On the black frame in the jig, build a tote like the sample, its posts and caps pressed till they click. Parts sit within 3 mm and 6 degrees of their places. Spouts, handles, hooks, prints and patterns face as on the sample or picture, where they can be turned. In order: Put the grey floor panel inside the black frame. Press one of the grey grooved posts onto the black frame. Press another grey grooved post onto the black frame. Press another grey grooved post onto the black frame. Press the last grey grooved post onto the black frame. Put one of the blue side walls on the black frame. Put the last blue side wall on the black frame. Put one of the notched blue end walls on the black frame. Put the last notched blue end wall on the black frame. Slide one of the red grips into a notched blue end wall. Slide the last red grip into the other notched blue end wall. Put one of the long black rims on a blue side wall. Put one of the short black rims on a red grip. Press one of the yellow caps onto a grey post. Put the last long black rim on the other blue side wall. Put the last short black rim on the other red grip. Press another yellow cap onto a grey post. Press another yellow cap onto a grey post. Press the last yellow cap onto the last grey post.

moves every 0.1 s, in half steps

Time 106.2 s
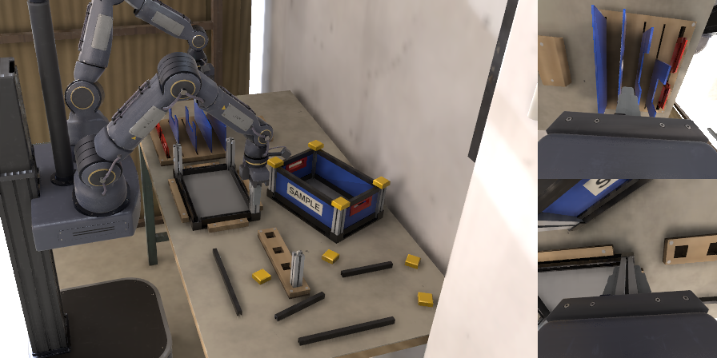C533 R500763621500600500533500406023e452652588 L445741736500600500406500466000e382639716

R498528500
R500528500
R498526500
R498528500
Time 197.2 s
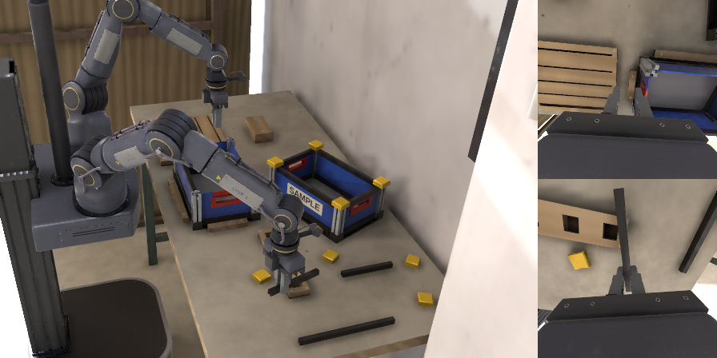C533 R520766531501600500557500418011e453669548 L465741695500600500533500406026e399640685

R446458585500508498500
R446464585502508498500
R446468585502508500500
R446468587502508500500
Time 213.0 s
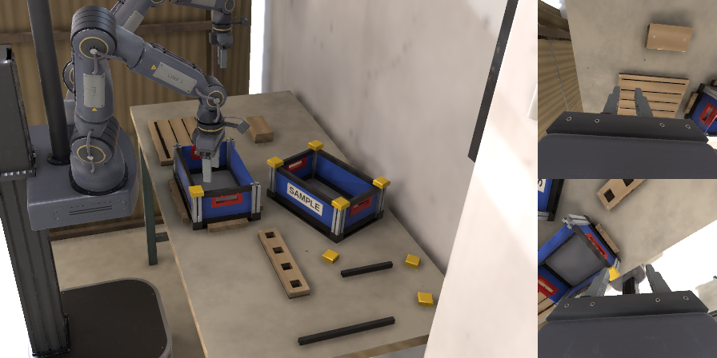C533 R471721591501600500483500401065e412618564 L463721774500600500533500406026e411638721

hold
R498498500
hold
hold
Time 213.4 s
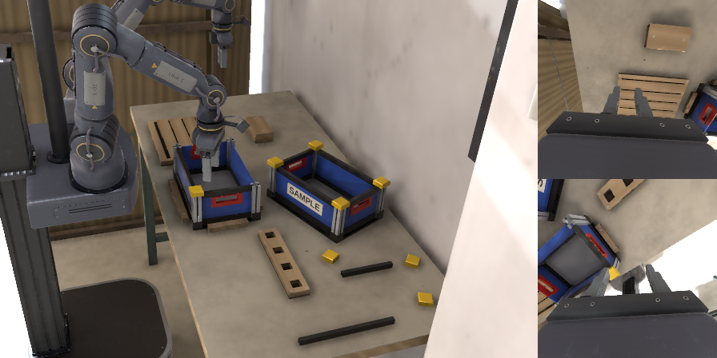C533 R471721591500600500483500401065e412618564 L463721774500600500533500406026e411637721

B500499501
L498498500 B500494505
B500484513
B501473522
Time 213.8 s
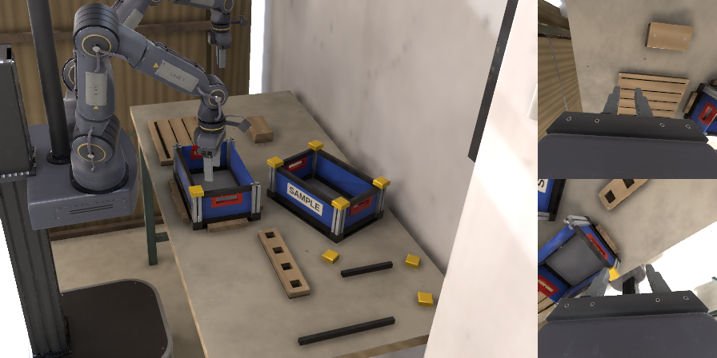C533 R473721591501600500485500401065e414618562 L461722774500600500535500406026e411637719

B502463530
B502455536
B503448542
B504442548
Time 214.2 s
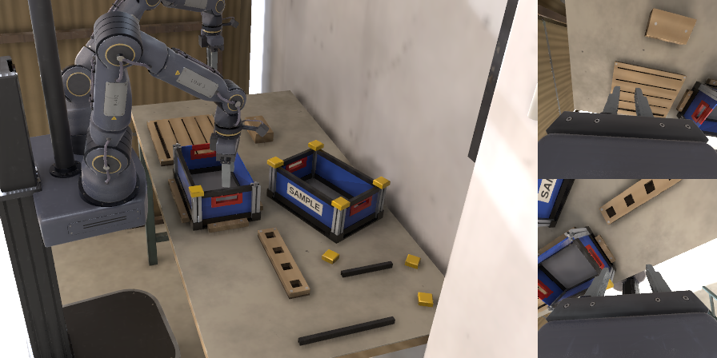C533 R483721585501600500494500400065e430618550 L455721767500600500543500410026e409637706

B504437552
B504435554
B504434554
B504435553
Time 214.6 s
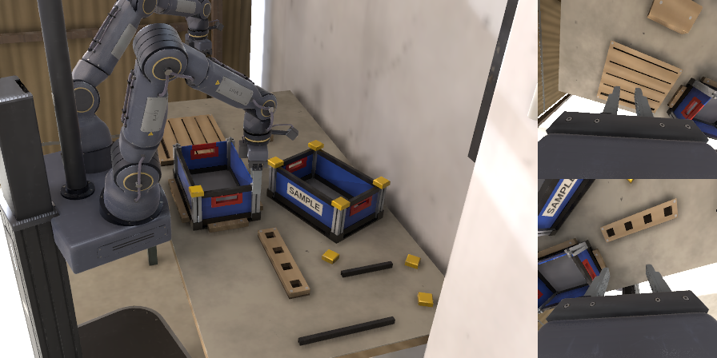C533 R503721579500600500512500401065e455618536 L443721752500600500559500419026e409637686

B504438550
B504443547
B503449543
B502457536
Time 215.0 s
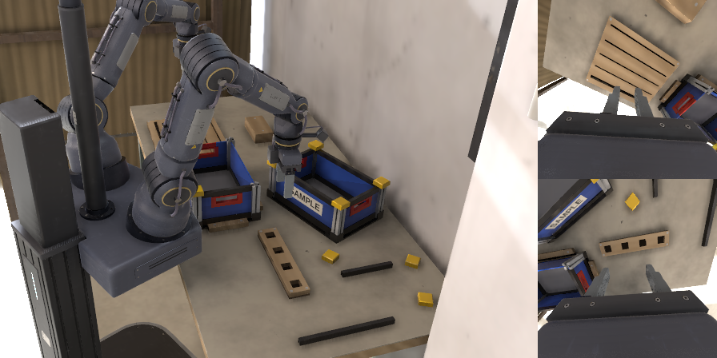C533 R519721576500600500525500403065e479618527 L437721740500600500569500428026e411637669

B502465529
B501474521
B500485512
hold
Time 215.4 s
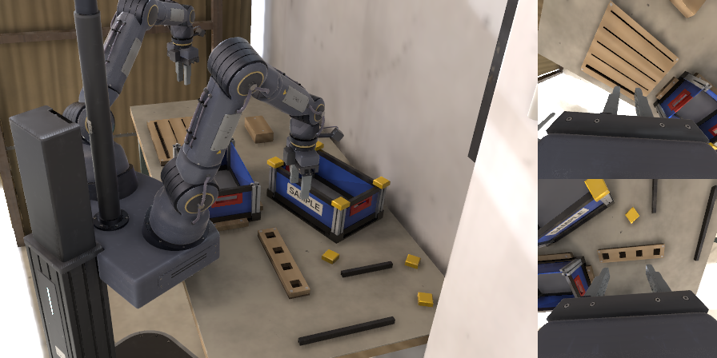C533 R529721576500600500533500405065e490618524 L434721733500600500574500433026e413637661

hold
hold
hold
hold
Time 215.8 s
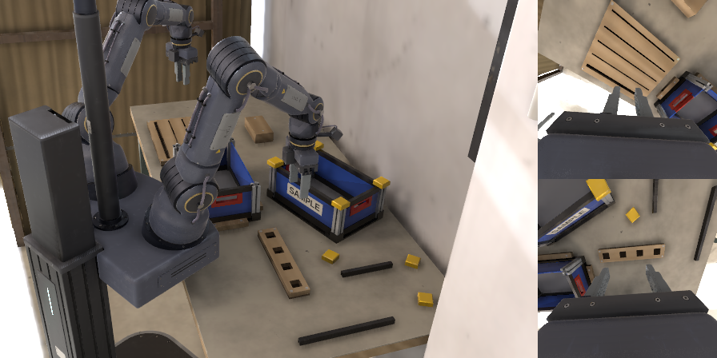C533 R529721576500600500533500406065e490618524 L433721733500600500575500434026e413637661

hold
hold
hold
R501508484500500500480
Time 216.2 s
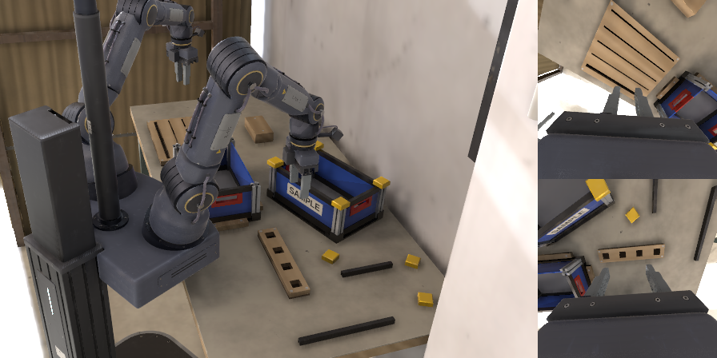C533 R529721576500600500533500406065e490618524 L433721733500600500575500433026e413637661

R505522466
R509538443
R515550425
R517560414
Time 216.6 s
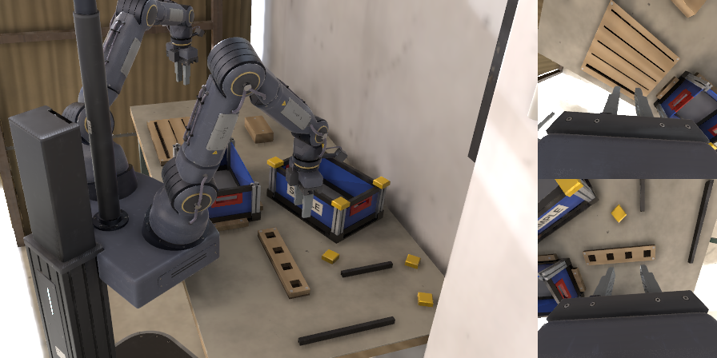C533 R532731562500600501533500406045e490618523 L433721733500600500575500433026e413637661

R518562410
R516560411
R516560409
R518560410
